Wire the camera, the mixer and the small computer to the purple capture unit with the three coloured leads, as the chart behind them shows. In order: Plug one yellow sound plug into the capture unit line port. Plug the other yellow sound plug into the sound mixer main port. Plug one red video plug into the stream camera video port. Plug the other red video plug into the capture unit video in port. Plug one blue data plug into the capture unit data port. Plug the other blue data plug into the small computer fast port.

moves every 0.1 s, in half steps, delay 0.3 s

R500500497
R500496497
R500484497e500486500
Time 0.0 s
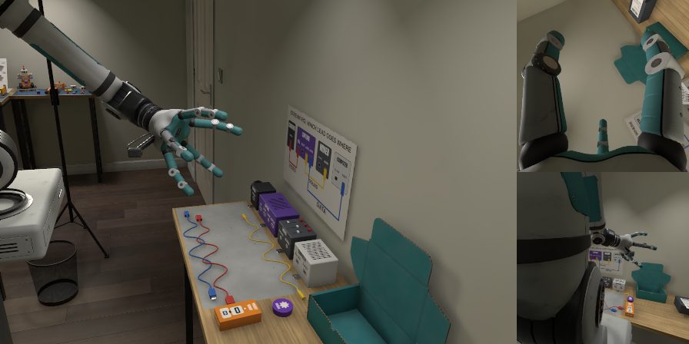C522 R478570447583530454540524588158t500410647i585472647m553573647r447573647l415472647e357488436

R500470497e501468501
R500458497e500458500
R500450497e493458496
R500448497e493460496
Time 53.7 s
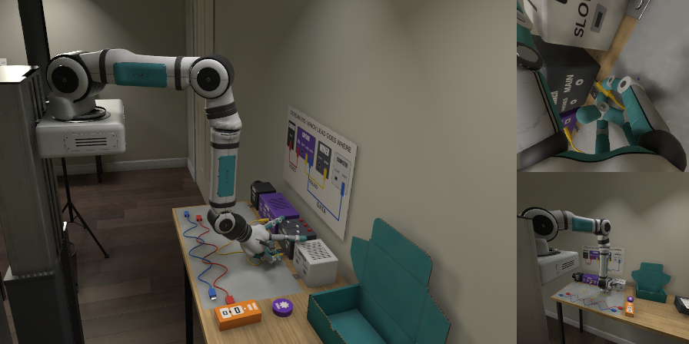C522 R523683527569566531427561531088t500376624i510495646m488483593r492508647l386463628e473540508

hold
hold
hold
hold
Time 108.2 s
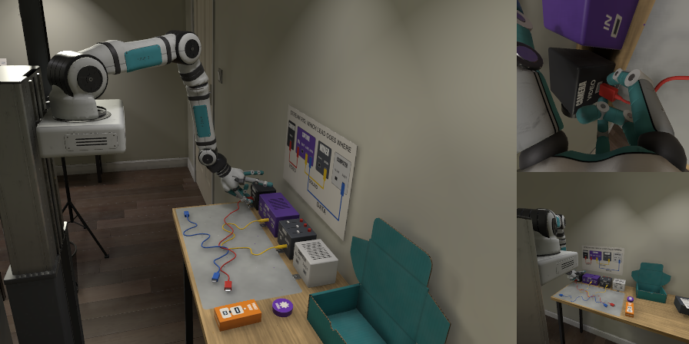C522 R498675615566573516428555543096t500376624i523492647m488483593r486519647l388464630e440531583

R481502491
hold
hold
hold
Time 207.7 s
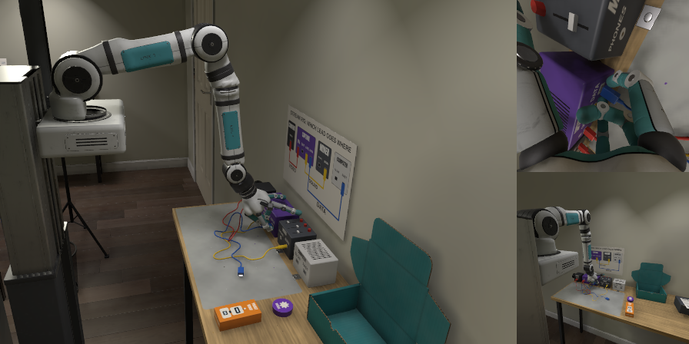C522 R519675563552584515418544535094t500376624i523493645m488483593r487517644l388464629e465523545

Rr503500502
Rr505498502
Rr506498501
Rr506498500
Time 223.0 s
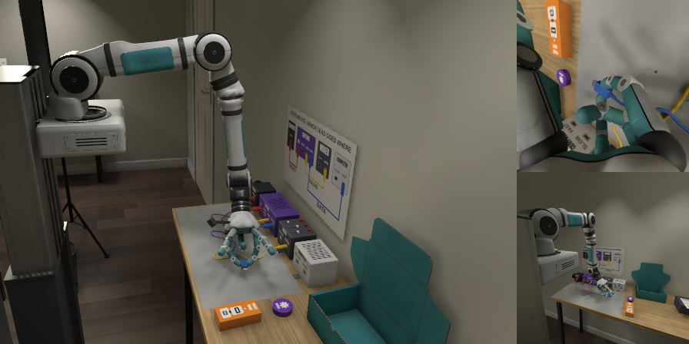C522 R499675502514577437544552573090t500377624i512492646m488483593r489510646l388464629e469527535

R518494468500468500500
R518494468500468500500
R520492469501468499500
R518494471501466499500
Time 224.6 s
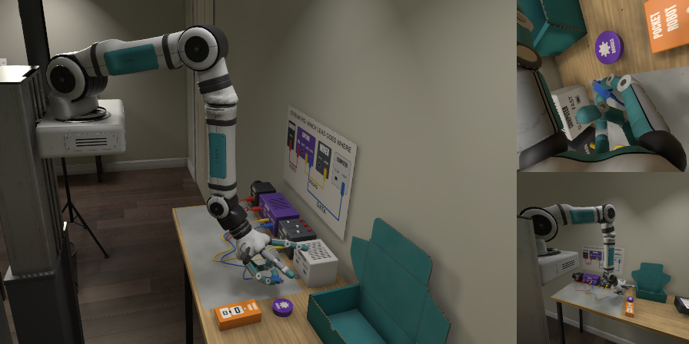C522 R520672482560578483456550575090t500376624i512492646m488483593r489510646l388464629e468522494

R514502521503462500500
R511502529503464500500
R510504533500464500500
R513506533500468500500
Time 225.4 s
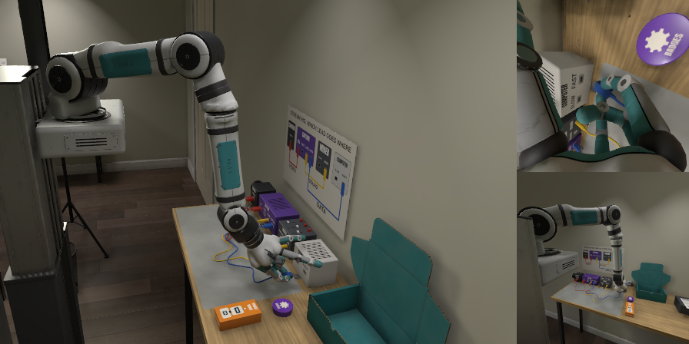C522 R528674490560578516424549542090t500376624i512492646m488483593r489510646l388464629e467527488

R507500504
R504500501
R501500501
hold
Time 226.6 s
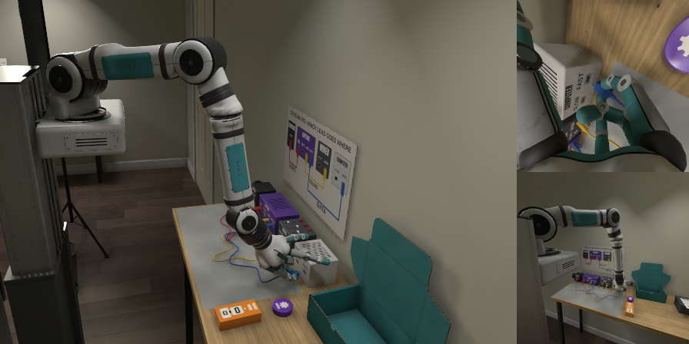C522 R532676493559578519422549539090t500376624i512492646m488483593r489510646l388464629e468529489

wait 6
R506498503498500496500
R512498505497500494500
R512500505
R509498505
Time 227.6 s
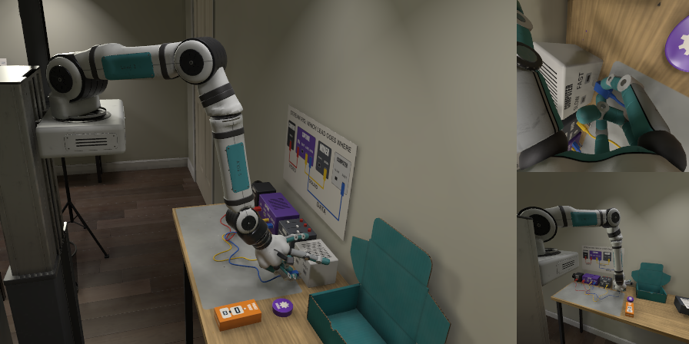C522 R532675493559578519422549539090t500376624i512492646m488483593r489510646l388464629e468529490

R504498504501500499500
hold
R501498499
R503496497
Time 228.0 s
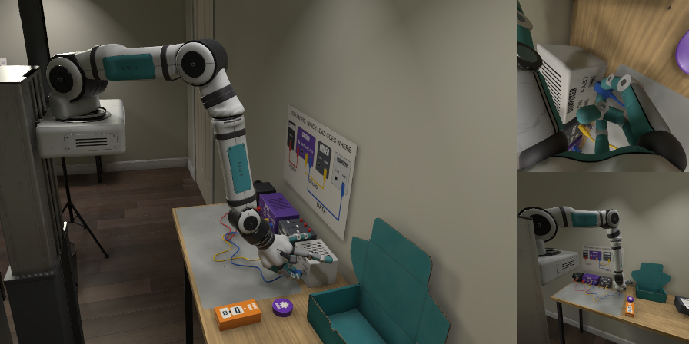C522 R535676494561577518423551539090t500376624i512493646m488483593r489510646l388464629e468530491

R506496500
R507496504
R507496504
R509496502
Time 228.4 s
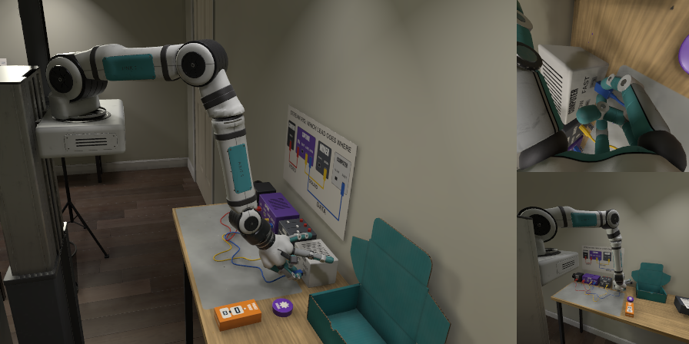C522 R536676494561577519423551539090t500376624i512493646m488483593r490511646l388464629e468530491

hold
hold
hold
R507496504
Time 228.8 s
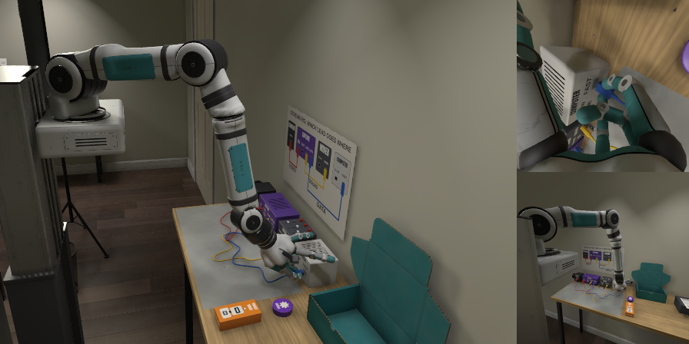C522 R537675494561577519423551539090t500376624i513494646m488483593r491512646l388464629e469530491

R509498505
R512500505
R512500505
R510496504
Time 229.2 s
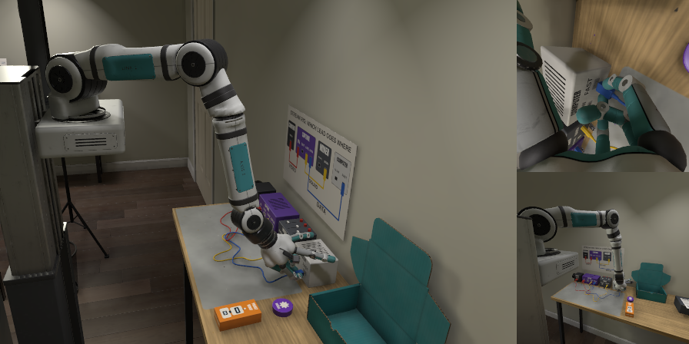C522 R537675495561577519423551539091t500376623i514495646m488483593r492512646l388464629e469530492

R506494503
R506496503
R506502503
R507498504
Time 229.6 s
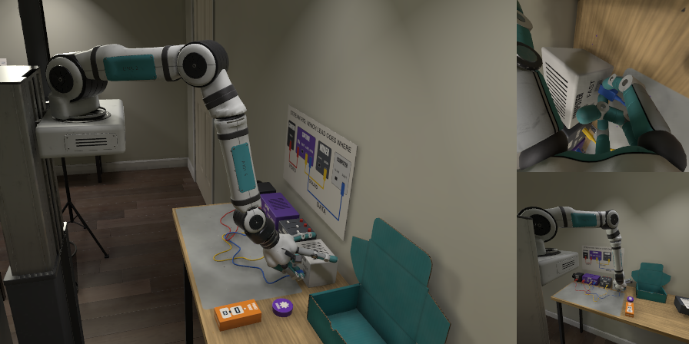C522 R538675495561577519423551539090t500376623i514495646m488483593r492512646l388464629e469530492

R509492505
R509496502
R511502499
R510500501
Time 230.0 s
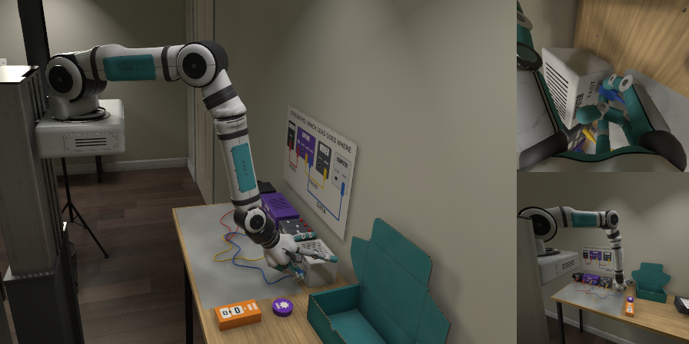C522 R539675495561577519423551539091t500376623i514495646m488483593r492513646l388464629e469530492

R509494502
R504494504
R504498504
R501498501
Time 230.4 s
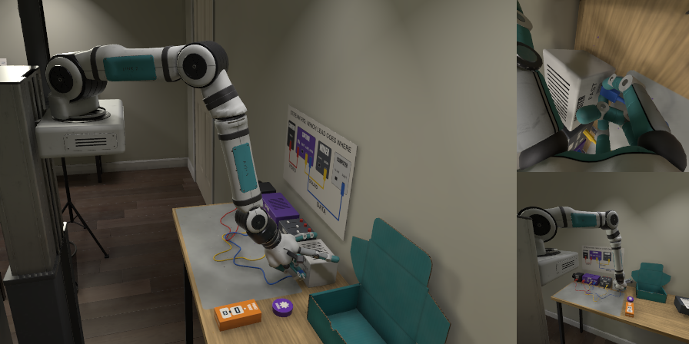C522 R540675495561577519423551539091t500376623i514495646m488483593r492513646l388464629e469531492

R499498501
hold
hold
hold
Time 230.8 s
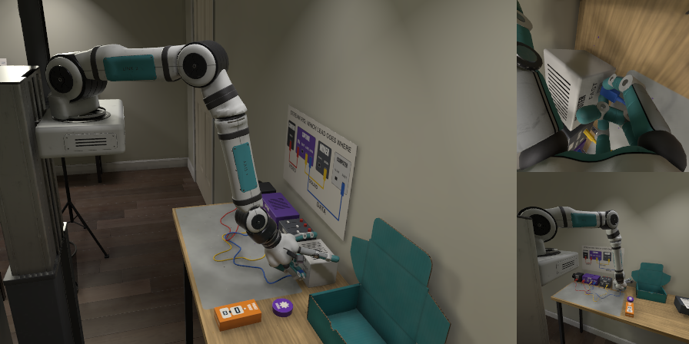C522 R539675495561577519423551539091t500376623i513494646m488483593r492513646l388464629e469531492

Ri508498500r495506500
hold
Rr495507500
Ri508497500r496506500
Ri503499501r499501501
Ri501500501
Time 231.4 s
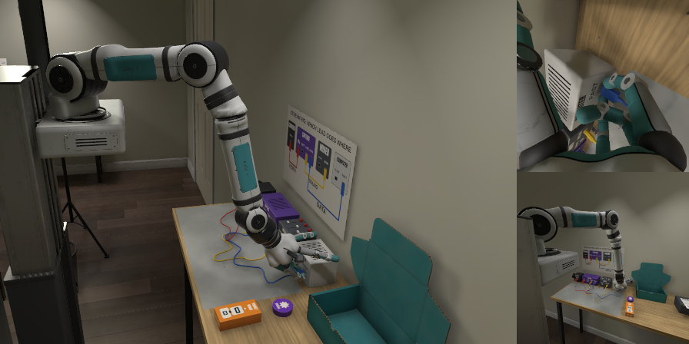C522 R540675496561577519423551539095t500376623i520493646m488483593r488518646l388464629e469531493

Ri498501501r501498501
hold
Ri499501500
hold
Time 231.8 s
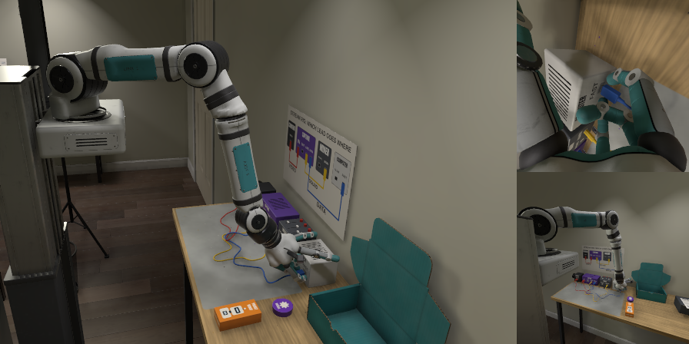C522 R540675496561577519423551539096t500376623i523492647m488483593r486519647l388464629e469531493

hold
R486500495
R475500491
R473500491499498499500
R475502491
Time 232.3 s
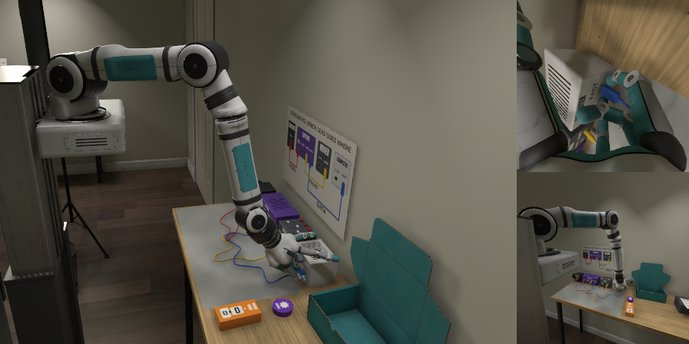C522 R538676495561577519423551539096t500376623i522493647m488483593r487518647l388464629e469531492

R480502493
R484500494
hold
hold
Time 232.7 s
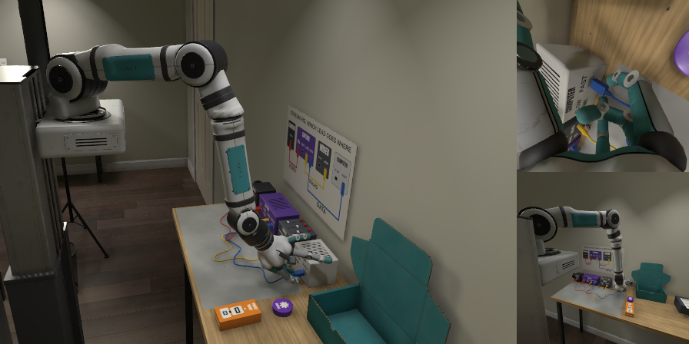C522 R534676493561577519423552538096t500376623i522493647m488483593r487518647l388464629e468530490

R499498501
hold
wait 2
Ri492503500r505493500
Ri484505491r510486491
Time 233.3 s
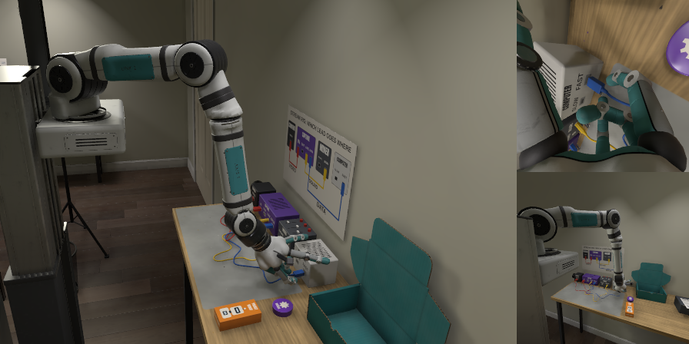C522 R533676493561577519423552538096t500376623i522493647m488483593r487518647l388464629e468530490

Ri484505491r510486491
Ri485505490r509487490
Ri486505489r509488489
Ri486506489
R500498500
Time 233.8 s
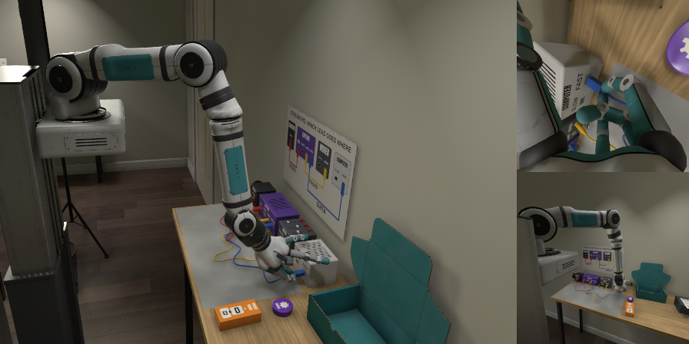C522 R533676493561577519423552538088t500376623i510496642m488483593r493508642l388464629e468530489

Ri487507490
Rr511489490
hold
hold
R507494504501498499500
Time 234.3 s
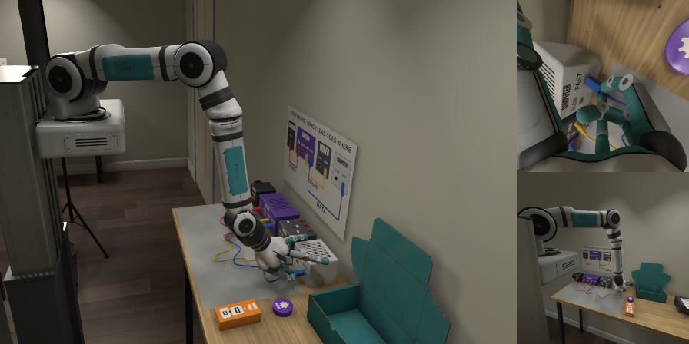C522 R532677493561577519423552538088t500376623i509495642m488483593r493508642l388464629e468530489

R513492506
R519492506
R523494507
R525490509
R523486510
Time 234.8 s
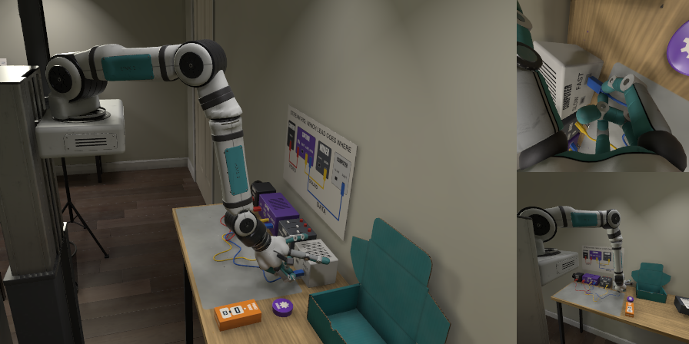C522 R533676493561577520423551538088t500376623i512498642m488483593r495511643l388464629e468530490

R520492505
R523498499
R523494502
R523492504
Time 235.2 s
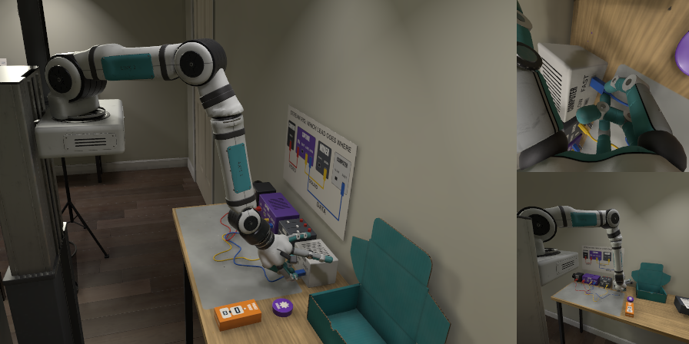C522 R535675494560577519422551538089t500376623i514500643m488483593r496513643l388464629e468529491

hold
R520496505
R511498502
R503502500
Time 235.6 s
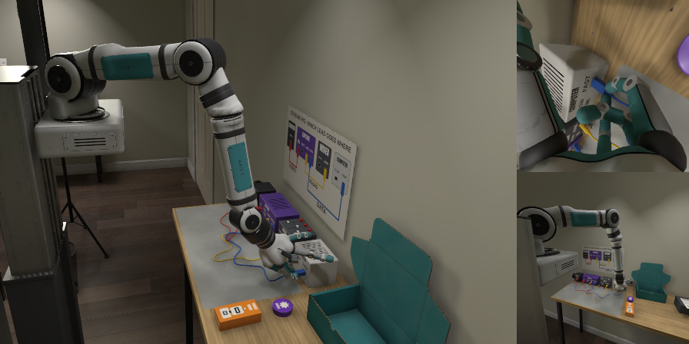C522 R535675494560578520422550538091t500376623i514501642m488483593r497514643l388464629e468529491

R493504499
R487504496
R489502498
Ri487507490r511489490
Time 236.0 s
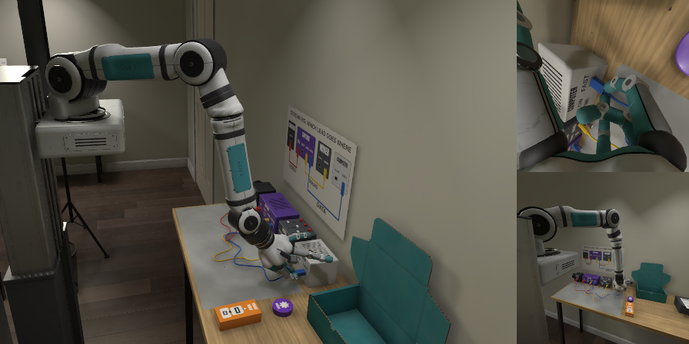C522 R534676494561577520423551537089t500376623i512497642m488483593r494511643l388464629e468530490

hold
Ri492506494r509492493
Ri506498501r497505501
Ri508498500r495506500
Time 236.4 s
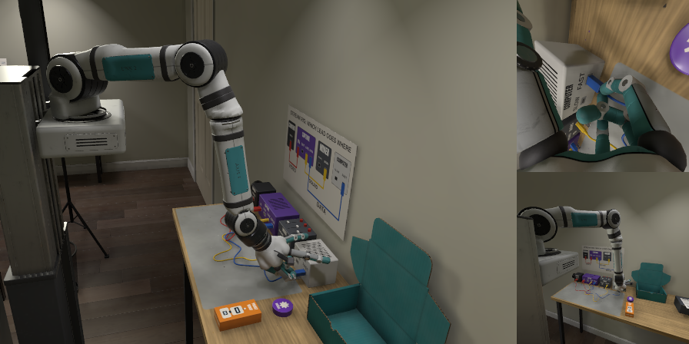C522 R533676494561577520423552537086t500376623i507497640m488483593r495506641l388464629e468530490

Ri508498500r495507500
Ri511497503r494509502
Ri504499504r497505504
Ri497501502r501499502
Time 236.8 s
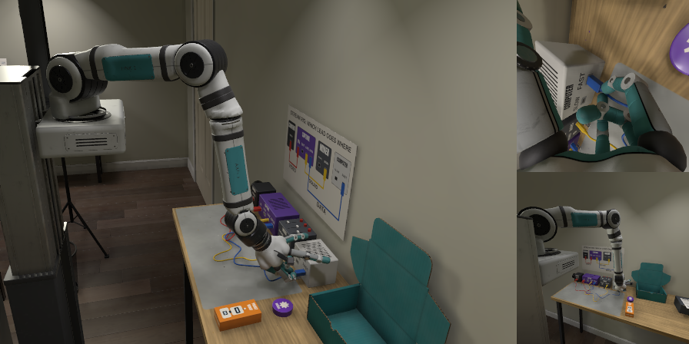C522 R533676494561577520423552537090t500376623i513495639m488483593r492511641l388464629e468530489

Ri494502501r503496501
Ri496502501r502497501
Ri500501502r501499502
Ri502500503r500501503
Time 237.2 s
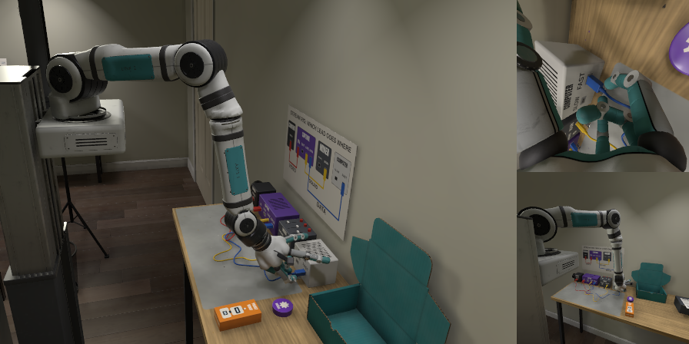C522 R533676494561577520423552537092t500376623i515495643m488483593r490513644l388464629e468530489

hold
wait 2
R493484499
R487470496
R479456497500498500500
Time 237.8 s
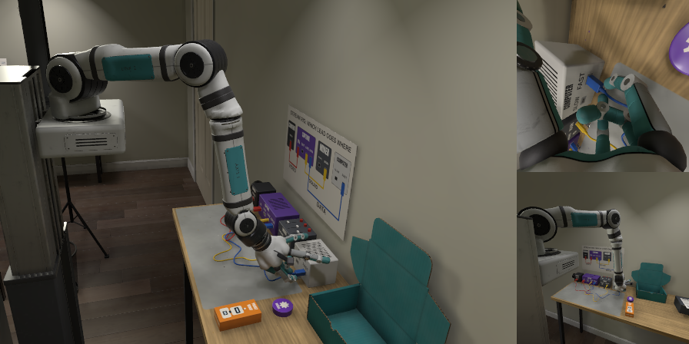C522 R533676494561577520423552537092t500376623i516495646m488483593r490513647l388464629e468530489

R470448500500496500500
R462440506500492497500
R456434516501490496500
R449428521503488497500
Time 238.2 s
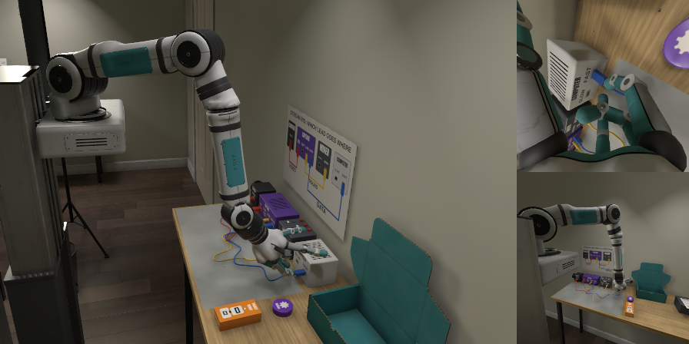C522 R529668493561577520423552536092t500376623i516495646m488483593r491513647l388464629e466521489

R447426523501486499500
R450430520501486499500
R454436518503488497500
R463448515503490497500
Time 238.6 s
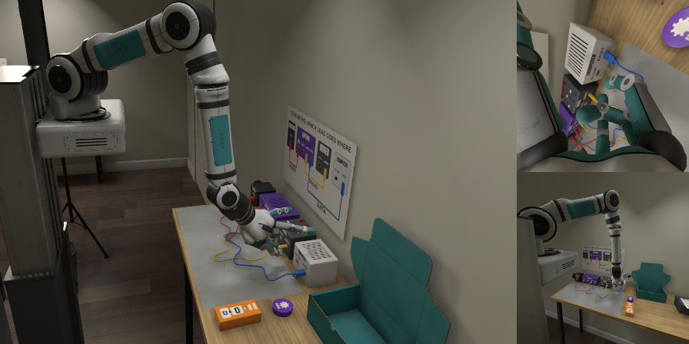C522 R519652498561575526421554530092t500376623i516495646m488483593r491513647l388464629e459506489

R471460511501492499500
R479474508500494500500
R488484505500496500500
R493490502
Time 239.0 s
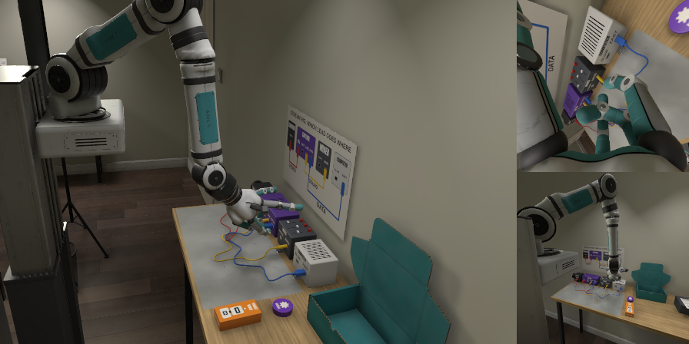C522 R510641501560574531420555524092t500376623i516495646m488483593r491513647l388464629e453495489

hold
R497498500
hold
Rt500512511i517494504m506508520r489514503l527509515
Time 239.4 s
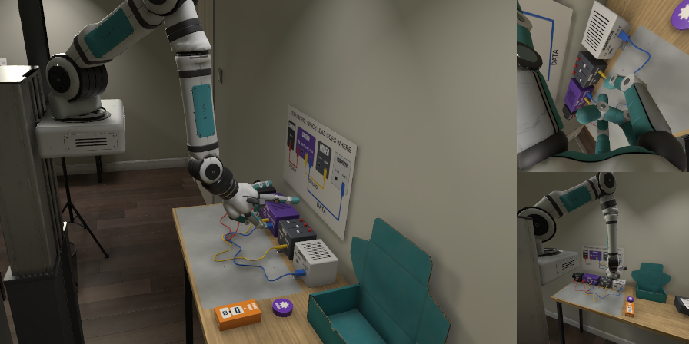C522 R509639502559574532420555523092t500376623i516495646m488483593r491513647l388464629e451493490

Rt500543523i545485502m529540549r472539501l547515518
Rt500547521i545485501m551570550r472538500l539513514
Rt500532511i534489498m546564533r479529498l518506504
Rt500509502i526491497m532544510r484522497l499500501
Rt500497500i520493498m520528499r488517498l492497500
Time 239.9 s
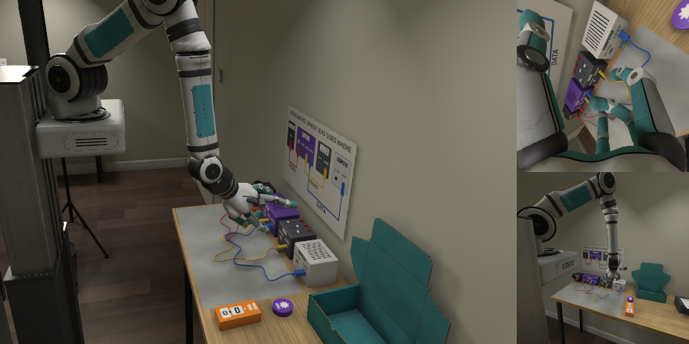C522 R509639502559574532420555523089t500411645i549484650m510513638r470542650l426476646e451493490

Rt500493500i517494498m514519498r490514498l490497500
Rt500490500i514496499m511515499r492512499l492497500
Rt500495501l493497500
Rt500498501m503505500r497504500
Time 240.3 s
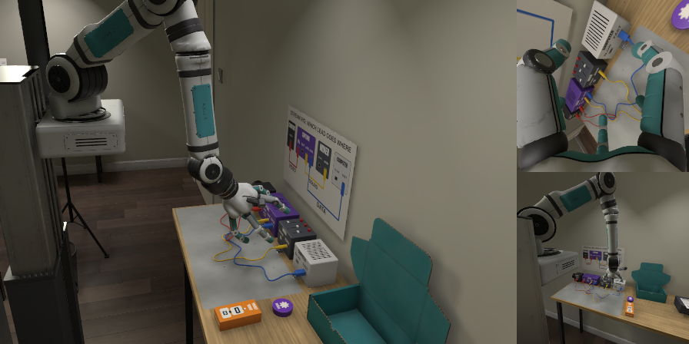C522 R509639502559574532420555523145t500418646i577475647m546563648r453565647l421475647e451493490

Rt500499500r499501500
Rt500498499
hold
Rt500499500
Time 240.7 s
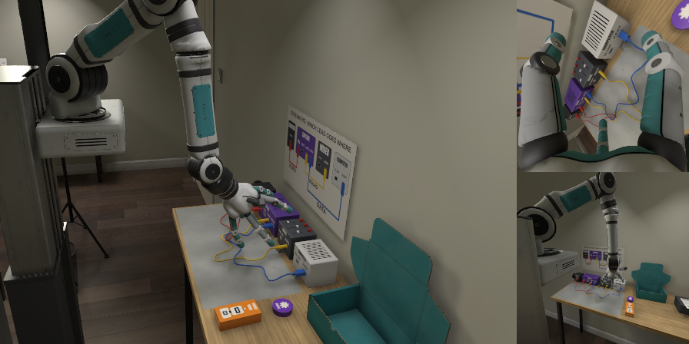C522 R509639502559574532420555523158t500412647i586472647m553573647r447573647l414472647e451493490

hold
hold
hold
hold
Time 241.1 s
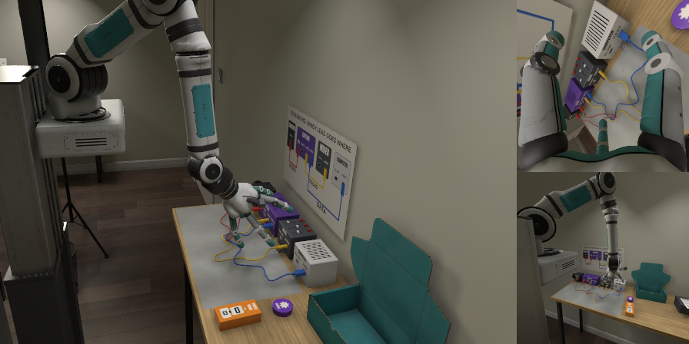C522 R509639502559574532420555523158t500410647i586472647m553573647r447573647l414472647e451493490

hold
hold
hold
hold
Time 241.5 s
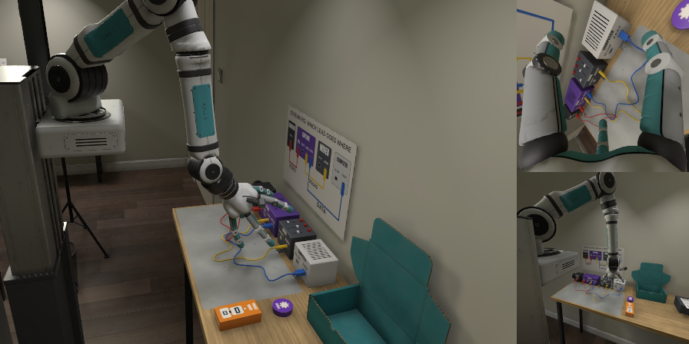C522 R509639502559574532420555523158t500410647i586472647m553573647r447573647l414472647e451493490

done
